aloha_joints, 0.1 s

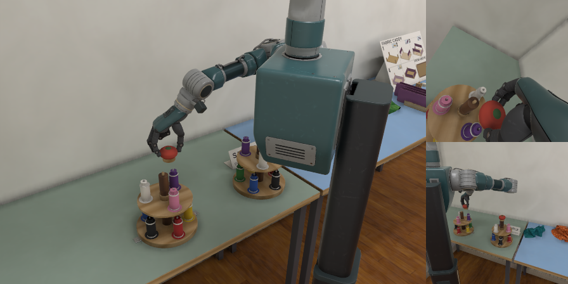R joints 64 60 -81 127 52 -55 34, 445 -87 271, 0 0 -100, 76 64 -1, 46, tips 15 15 125, 24 77 125, 6 77 125, -11 43 56, -22 42 50. Torso joints 869. Base. Camera -110 793 885, 36 -79 -50, -91 -41 -1
[1.124, 1.040, -1.418, 2.222, 0.912, -0.964, 0.586, 0.48, 0.015, 0.015, 0.125, 0.024, 0.077, 0.125, 0.006, 0.077, 0.125, -0.011, 0.043, 0.056, -0.022, 0.042, 0.050, 0.869, 0.000, 0.000, 0.000]

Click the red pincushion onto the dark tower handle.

[1.138, 0.948, -1.426, 2.200, 0.917, -0.980, 0.572, 0.33, 0.018, 0.051, 0.114, 0.022, 0.057, 0.121, 0.005, 0.058, 0.120, -0.011, 0.043, 0.056, -0.022, 0.041, 0.051, 0.869, 0.000, 0.000, 0.000]
